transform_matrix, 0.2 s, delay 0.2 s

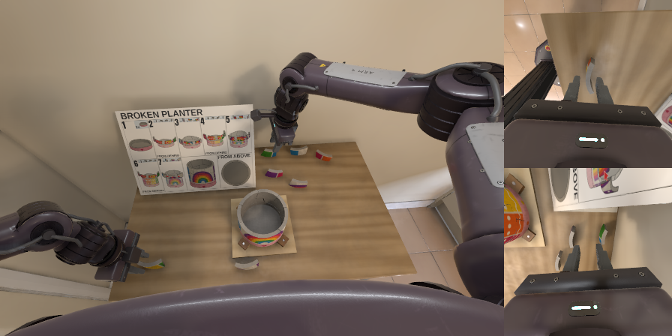R 599 -121 146, 12 11 -99, 99 10 13, 30. L 269 291 63, -1 -15 -99, 99 -11 0, 30. Base. Camera 126 -4 700, 57 -5 -82, -8 -100 0
right matrix: -0.114 0.986 0.118 0.599 0.989 0.101 0.111 -0.121 0.097 0.129 -0.987 0.146; gripper: 0.030
left matrix: 0.108 0.994 -0.013 0.269 0.983 -0.109 -0.145 0.291 -0.146 0.003 -0.989 0.063; gripper: 0.030
base: 0.000 0.000 0.000

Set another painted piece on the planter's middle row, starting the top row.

right matrix: 0.124 0.974 0.188 0.658 0.985 -0.144 0.093 -0.121 0.117 0.173 -0.978 0.068
left matrix: 0.108 0.994 -0.013 0.270 0.983 -0.109 -0.146 0.292 -0.147 0.003 -0.989 0.063
